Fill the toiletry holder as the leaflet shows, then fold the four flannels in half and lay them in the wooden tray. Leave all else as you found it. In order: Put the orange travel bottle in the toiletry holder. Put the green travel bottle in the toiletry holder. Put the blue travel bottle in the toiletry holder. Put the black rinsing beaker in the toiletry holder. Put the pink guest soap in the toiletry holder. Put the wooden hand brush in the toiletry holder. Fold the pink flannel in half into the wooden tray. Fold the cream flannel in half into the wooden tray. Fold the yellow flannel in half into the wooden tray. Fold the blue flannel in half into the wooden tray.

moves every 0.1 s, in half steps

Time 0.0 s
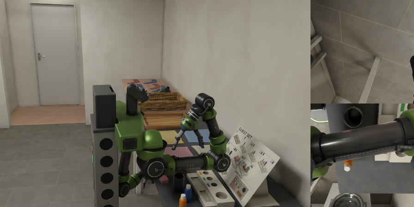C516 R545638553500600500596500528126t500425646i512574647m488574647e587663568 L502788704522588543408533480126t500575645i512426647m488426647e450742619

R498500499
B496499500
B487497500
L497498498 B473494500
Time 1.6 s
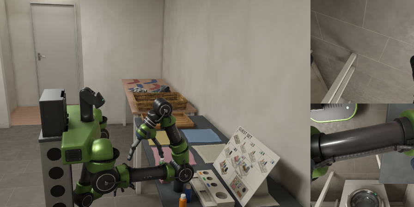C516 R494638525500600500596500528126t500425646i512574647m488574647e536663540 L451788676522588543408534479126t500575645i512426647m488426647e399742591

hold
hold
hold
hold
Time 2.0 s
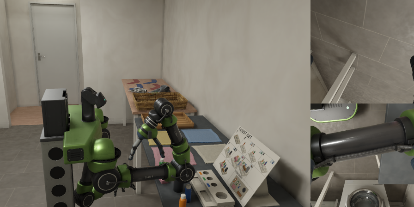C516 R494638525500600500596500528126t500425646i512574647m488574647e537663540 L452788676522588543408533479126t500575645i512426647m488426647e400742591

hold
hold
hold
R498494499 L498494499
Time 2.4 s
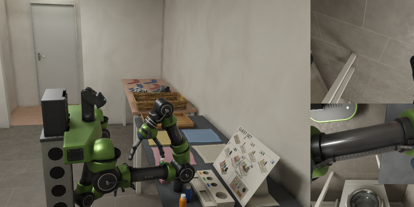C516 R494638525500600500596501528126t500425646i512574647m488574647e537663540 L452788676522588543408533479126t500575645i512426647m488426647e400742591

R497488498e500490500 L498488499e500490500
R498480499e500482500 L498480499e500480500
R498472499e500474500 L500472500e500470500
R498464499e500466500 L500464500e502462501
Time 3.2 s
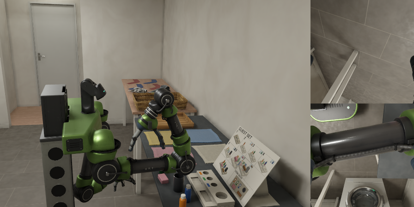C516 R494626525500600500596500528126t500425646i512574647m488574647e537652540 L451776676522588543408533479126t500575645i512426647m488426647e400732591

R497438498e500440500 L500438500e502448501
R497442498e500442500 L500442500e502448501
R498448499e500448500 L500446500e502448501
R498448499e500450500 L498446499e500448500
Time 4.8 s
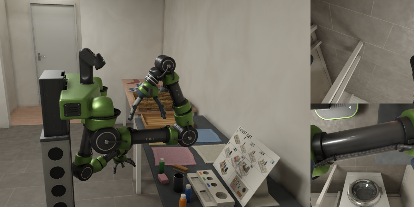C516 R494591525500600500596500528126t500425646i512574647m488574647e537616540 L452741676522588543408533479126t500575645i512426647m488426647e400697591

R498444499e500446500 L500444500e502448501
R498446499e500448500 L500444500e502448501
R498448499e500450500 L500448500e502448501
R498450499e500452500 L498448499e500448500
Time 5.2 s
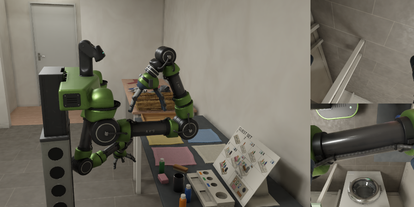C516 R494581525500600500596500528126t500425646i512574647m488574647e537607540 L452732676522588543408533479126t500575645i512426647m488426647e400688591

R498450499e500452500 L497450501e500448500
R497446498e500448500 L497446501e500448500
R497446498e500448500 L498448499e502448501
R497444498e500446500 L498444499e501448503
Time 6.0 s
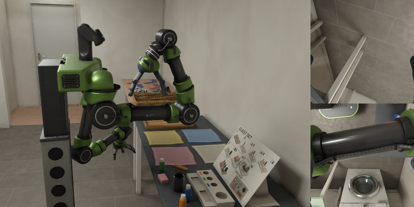C516 R494563525500600500596501528126t500425646i512574647m488574647e537589540 L451713676522588543408533479126t500575645i512426647m488426647e400670591

R496448500e500450500 L498448499e502448501
R496450500e500452500 L500448500e502448501
R497450498e500452500 L500448500e502448501
R498446499e500448500 L498446499e502448501
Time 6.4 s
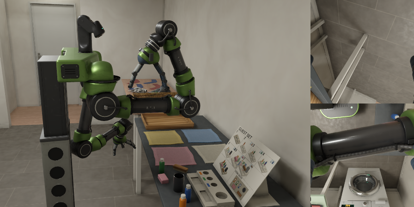C516 R494555525500600500596500528126t500425646i512574647m488574647e537581540 L452705676522588543408533479126t500575645i512426647m488426647e400661591

R498446499e500450500 L498448499e500448500
R498446499e500448500 L498446499e500448500
R497446498e500448500 L498446499e502448501
R497448498e500450500 L498448499e502448501
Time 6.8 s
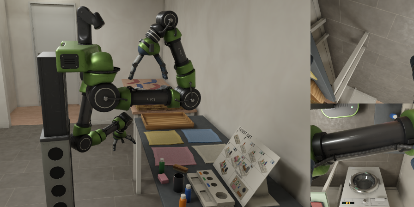C516 R494545525500600500596501528126t500425646i512574647m488574647e537572540 L452695676522588543408533479126t500575645i512426647m488426647e400653591

R497454498e500456500 L498454499e500448500
R498462499e498464499 L498462499e500448500
R498470499e498472499 L498470499e500458500
R498478499 L498478499e500472500
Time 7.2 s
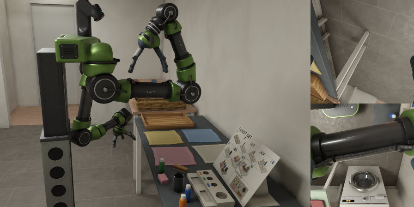C516 R494539525500600500596500528126t500425646i512574647m488574647e537565540 L452690676522588543408533479126t500575645i512426647m488426647e400644591

R498486499 L498486499
hold
hold
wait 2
R497494498e500496500 L498492499e502494501
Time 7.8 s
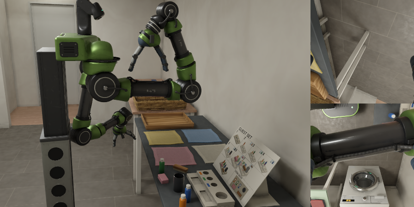C516 R495538525500600500596500528126t500425646i512574647m488574647e537563540 L452688676522588543408533479126t500575645i512426647m488426647e400642591

R497480498e500482500 L498480499e502482501
R497462498e500464500 L498462499e502466501
R497444498e500446500 L498446499e501454503
R496436500e502438501 L498436499e502448504
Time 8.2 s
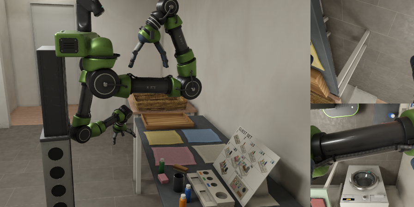C516 R495533525499600500596501528126t500425646i512574647m488574647e537558540 L452683676522588543408533479126t500575645i512426647m488426647e400638591

R496438500e500440500 L498436499e502448504
R497444498e500446500 L498442499e501448503
R498446499e500448500 L497446501e502448501
R498450499e500452500 L497450501e502448501
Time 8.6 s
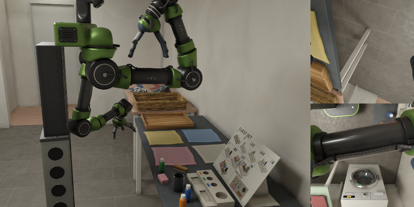C516 R494524525500600500596501528126t500425646i512574647m488574647e537548540 L452674676522588543408533479126t500575645i512426647m488426647e400629591

R498460499e498462499 L498460499e500448500
Le500464500
hold
L498498499
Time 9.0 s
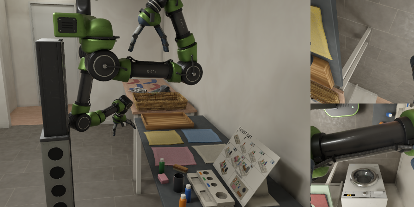C516 R494518525500600500596500528126t500425646i512574647m488574647e537544540 L452668676522588543408533479126t500575645i512426647m488426647e400622591

hold
hold
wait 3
R494498499499502502500
R492500498498504503500
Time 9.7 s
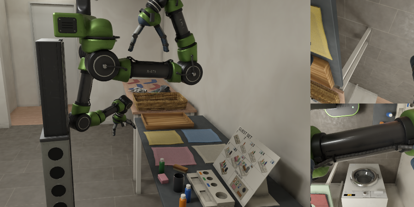C516 R494518525499600500596501528126t500425646i512574647m488574647e537543540 L452668676522588543408533479126t500575645i512426647m488426647e400622591

R489502498498506508500
R487506499494510513500
R481508500492514516500
R477508500490516520500
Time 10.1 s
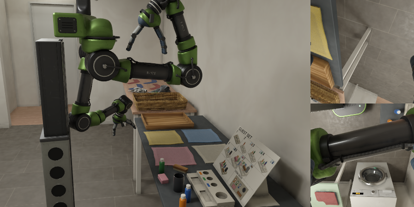C516 R492519525492600497597509522126t500425646i512574647m488574647e536546540 L452668676522588543408533479126t500575645i512426647m488426647e400622591

R473508502490518524500
R468506502487522529500
R467506503485524533500
R464504506482528536500
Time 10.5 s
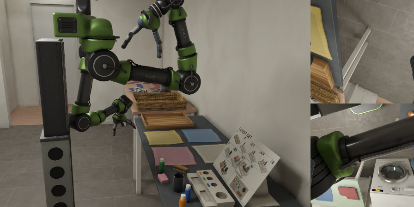C516 R488520526477597492597524510126t500425646i512574647m488574647e535554539 L452668676522588543408533479126t500575645i512426647m488426647e400622591

R461500509481528542500
R459496513479530546500
R459492517478532552500
R460486523475532555500
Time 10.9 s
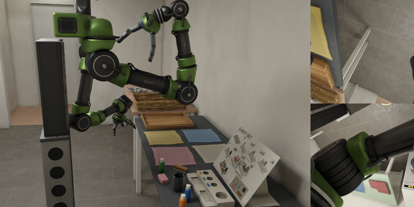C516 R480519528447584487585551487126t500425646i512574647m488574647e533565537 L452668676522588543408533479126t500575645i512426647m488426647e400622591

R464480527473534559500
R470474533471534562500
R477470538471534567500
R486464543472532569500
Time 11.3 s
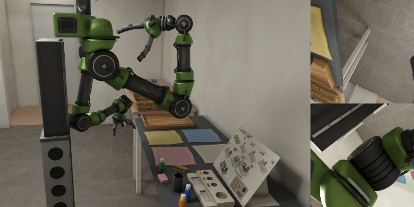C516 R475514534419557488557573462126t500425646i512574647m488574647e527579534 L452668676522588543408533479126t500575645i512426647m488426647e400622591

R497460547473532575500
R511458551472532579500
R527458556473532582500
R543462557474532585500
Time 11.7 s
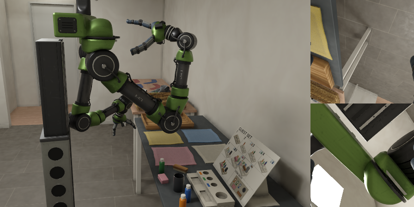C516 R477506544401513499511582443126t500425646i512574647m488574647e517595529 L452668676522588543408533479126t500575645i512426647m488426647e400622591

R562466557476530589500
R578474553480532591500
R595484549485532594500
R609500541489532594500
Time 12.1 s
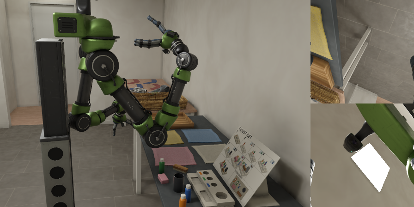C516 R491501553409462518460567437126t500425646i512574647m488574647e501610522 L452668676522588543408533479126t500575645i512426647m488426647e400622591

R620516529494532595500
R629534516497534592500
R631552501501536590500
R630570483507540589500
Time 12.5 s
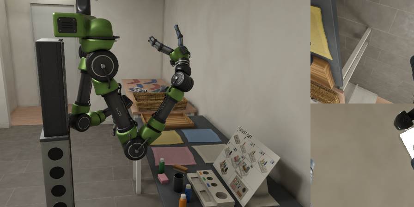C516 R514506556447422533421533449126t500425646i512574647m488574647e481621515 L452668676522588543408533479126t500575645i512426647m488426647e400622591

R622588465512542584500
R611604446515546579500
R595618434514550572500
R573638442507560561500
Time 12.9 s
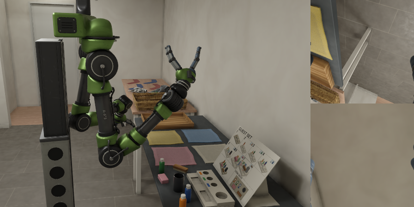C516 R534523547496406534403495475126t500425646i512574647m488574647e456627508 L452668676522588543408533479126t500575645i512426647m488426647e400622591

R551664475485574547500
R531694510457584539500
R514712527432588534500
R509694515426584529500
